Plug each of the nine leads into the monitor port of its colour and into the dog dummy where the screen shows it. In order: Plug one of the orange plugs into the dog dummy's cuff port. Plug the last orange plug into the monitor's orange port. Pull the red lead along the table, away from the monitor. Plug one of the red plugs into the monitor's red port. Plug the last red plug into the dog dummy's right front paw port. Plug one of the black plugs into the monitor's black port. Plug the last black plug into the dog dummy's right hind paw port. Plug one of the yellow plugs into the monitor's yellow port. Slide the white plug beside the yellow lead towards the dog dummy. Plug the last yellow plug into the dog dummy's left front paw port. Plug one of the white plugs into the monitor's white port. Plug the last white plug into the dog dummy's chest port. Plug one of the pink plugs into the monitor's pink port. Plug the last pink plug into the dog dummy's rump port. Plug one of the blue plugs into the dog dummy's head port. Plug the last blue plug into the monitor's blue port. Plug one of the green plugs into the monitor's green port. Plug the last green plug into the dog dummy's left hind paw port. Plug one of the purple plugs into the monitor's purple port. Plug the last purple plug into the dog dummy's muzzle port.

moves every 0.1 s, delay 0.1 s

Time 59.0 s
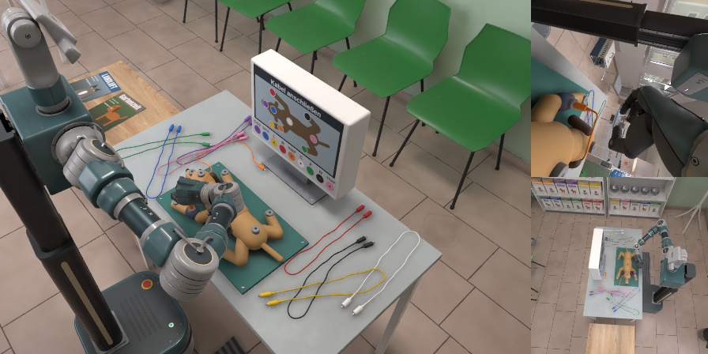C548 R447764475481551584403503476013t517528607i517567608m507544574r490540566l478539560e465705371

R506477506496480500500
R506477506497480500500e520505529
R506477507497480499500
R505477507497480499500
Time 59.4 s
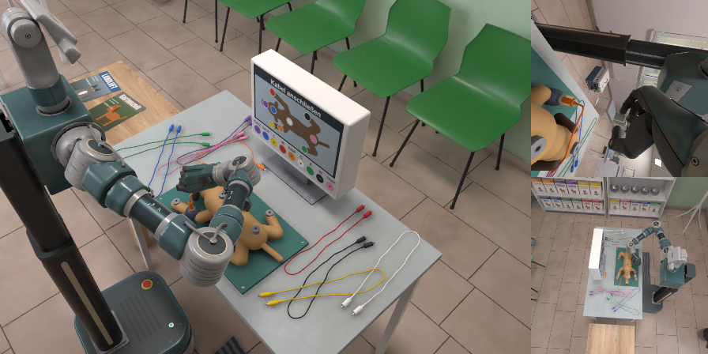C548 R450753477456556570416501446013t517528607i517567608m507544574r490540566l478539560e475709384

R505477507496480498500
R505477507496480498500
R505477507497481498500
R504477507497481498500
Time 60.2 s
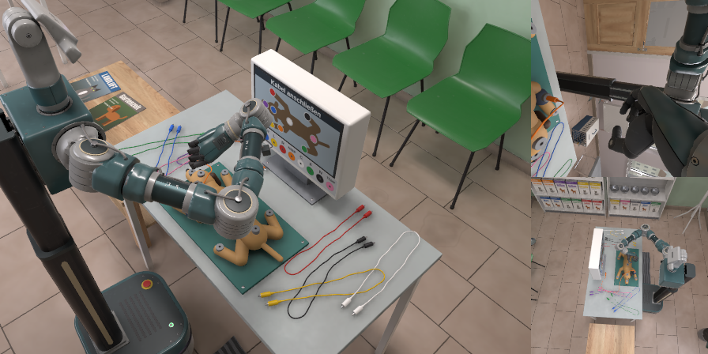C548 R453734481430565531459498409013t517528607i517567608m507544574r490540566l478539560e487704413

R502488506498481497500
R503499507498481497500
R506511509498481497500e499448540
R509514511499481496500e495451545
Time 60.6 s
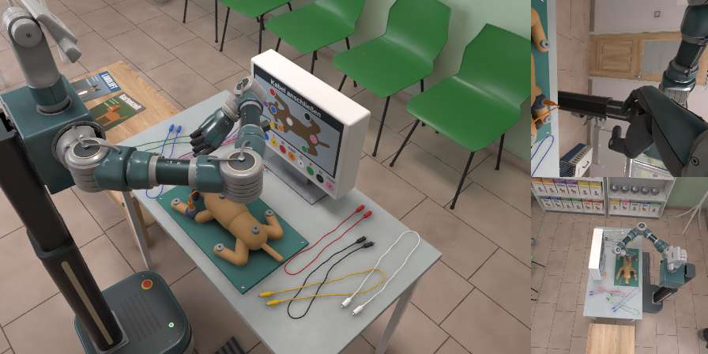C548 R455731483427568508486497401013t517528607i517567608m507544574r490540566l478539560e489684428

R510516512499480496500e492466546
R510516512499480496500e491479544
R510516512499480495500e490486541
R510516512500480495500e489490538
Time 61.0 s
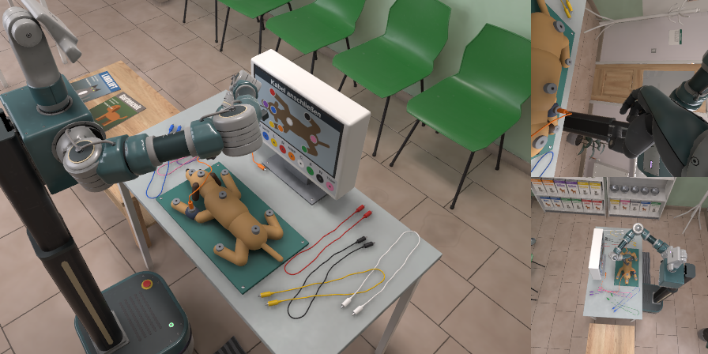C548 R459737487430571489510495401013t517528607i517567608m507544574r490540566l478539560e486674442

R510516513500480496500e489496535
R509516513500481496500e490501531
R508516513500481496500e491505528
R509516513501480496500e492506523
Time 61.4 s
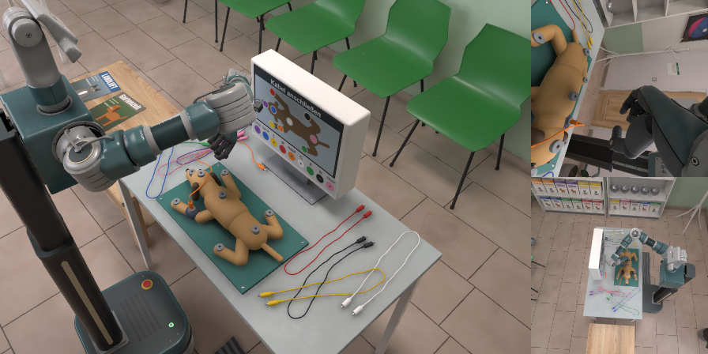C548 R465745492442575468541493409013t517528607i517567608m507544574r490540566l478539560e481672459

R509516513502480496500e492506521
R509516512502480496500
R509516512502480496500
R509516512502480496500
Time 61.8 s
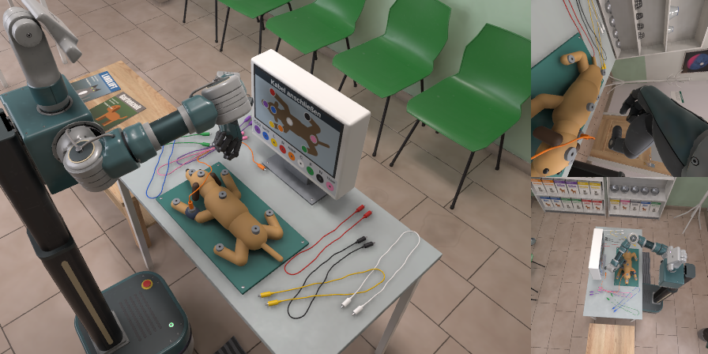C548 R469751496454578457562493422013t517528607i517567608m507544574r490540566l478539560e478674466

R509516512502481496500
R508515511502481496500
R508515511503480497500
R509516511503480497500
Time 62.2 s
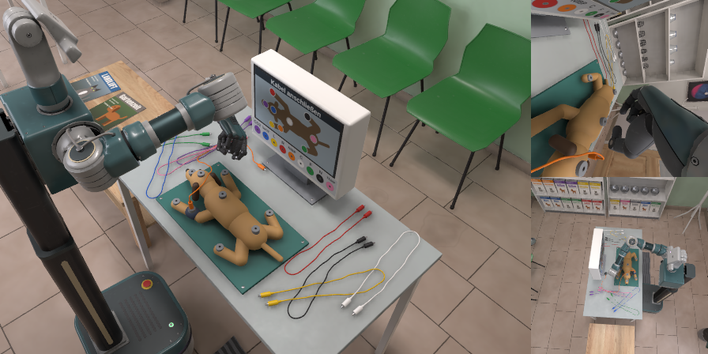C548 R474758501472581448581491442013t517528607i517567608m507544574r490540566l478539560e476676472

R509516511503480497500
R509516511503480497500
R509515511503480498500e500506502
R509516510503481498500e502507499
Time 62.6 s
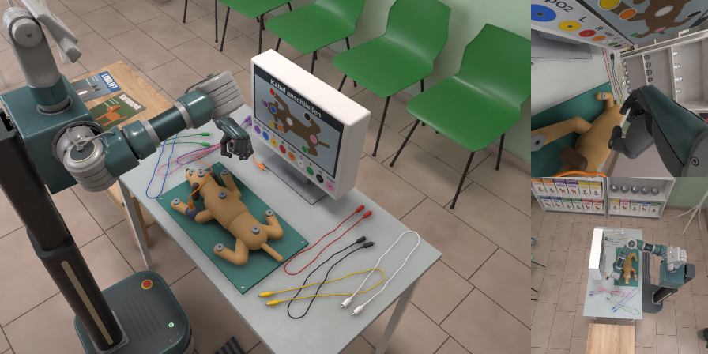C548 R479765505491584446594489467013t517528607i517567608m507544574r490540566l478539560e474677475

R509516510504481498500e505513496
R509516510504480498500e509518490
R509516510504480499500e511521486
R509516510504480499500e512524483
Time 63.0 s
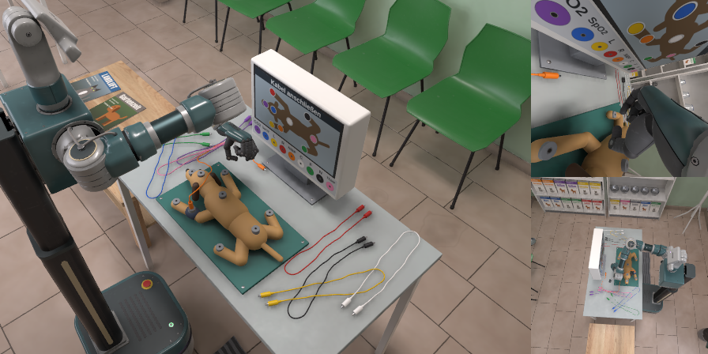C548 R485772510510586450599488497013t517528607i517567608m507544574r490540566l478539560e477684471

R509516510504480499500e512525481
R509516510504480499500
R510516509504481500500
R510516510505481500500
